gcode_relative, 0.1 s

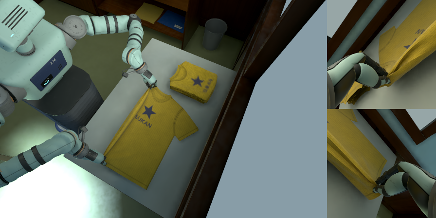R 547 -213 79, 0 0 -100, 100 0 0, 1, tips 13 28 105, 18 42 105, 3 42 105. L 548 218 79, 0 0 -100, -100 1 0, 0, tips 13 -28 105, 18 -41 105, 4 -41 106. Base. Camera 846 -211 912, -19 38 -91, 88 47 1

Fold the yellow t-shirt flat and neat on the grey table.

T1 G91 G1 X-9.4 Y-0.9 Z-6.1 A0.0 B0.0 C0.0 S0.0
T2 G91 G1 X-8.9 Y-0.3 Z-7.3
